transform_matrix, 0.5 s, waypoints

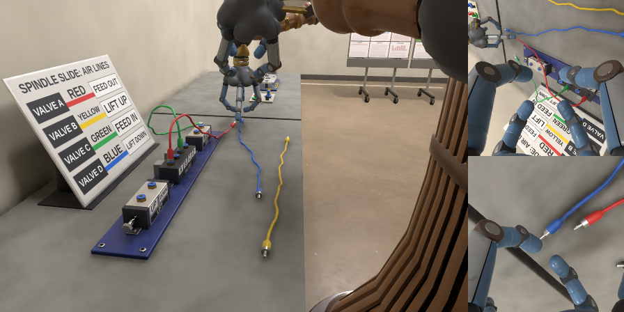R 561 -517 40, 1 0 -100, 100 9 1, 22, tips 0 -21 163, 146 0 157, 0 20 163, -146 0 158. L 466 50 311, 17 -62 -76, -75 41 -51, 60, tips 0 40 179, 40 0 179, 0 -40 179, -40 0 179. Base. Camera 359 855 414, 15 -91 -38, -99 -16 0
right matrix: -0.092 0.996 0.009 0.561 0.996 0.092 -0.003 -0.517 -0.003 0.008 -1.000 0.040; gripper: 0.022; thumb: 0.000 -0.021 0.163; index: 0.146 0.000 0.157; middle: 0.000 0.020 0.163; ring: -0.146 0.000 0.158
left matrix: -0.633 -0.755 0.172 0.466 -0.663 0.414 -0.624 0.050 0.400 -0.508 -0.763 0.311; gripper: 0.060; thumb: 0.000 0.040 0.179; index: 0.040 0.000 0.179; middle: 0.000 -0.040 0.179; ring: -0.040 0.000 0.179
base: 0.000 0.000 0.000

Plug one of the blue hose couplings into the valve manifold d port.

right matrix: -0.092 0.996 0.006 0.559 0.996 0.092 -0.004 -0.521 -0.004 0.006 -1.000 0.037; thumb: 0.000 -0.020 0.162; middle: 0.000 0.021 0.163
left matrix: -0.633 -0.755 0.171 0.466 -0.663 0.414 -0.624 0.050 0.400 -0.508 -0.763 0.311; gripper: 0.061
base: 0.001 0.000 0.001
